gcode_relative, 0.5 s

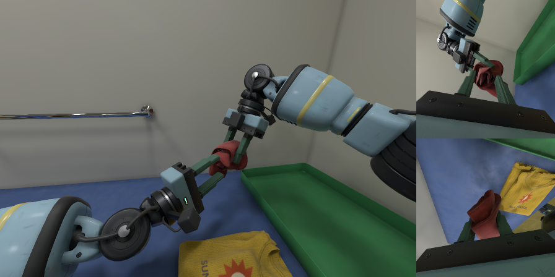R 635 -129 200, -10 38 -92, -88 -47 -10, 39. L 582 -76 193, 55 -81 22, 6 -23 -97, 43. Base. Head -8 18. Camera 266 -13 374, 94 -13 -31, -14 -99 0

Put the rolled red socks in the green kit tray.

T2 G91 G1 X5.5 Y-7.7 Z3.9 A0.0 B0.0 C0.0 S34.5
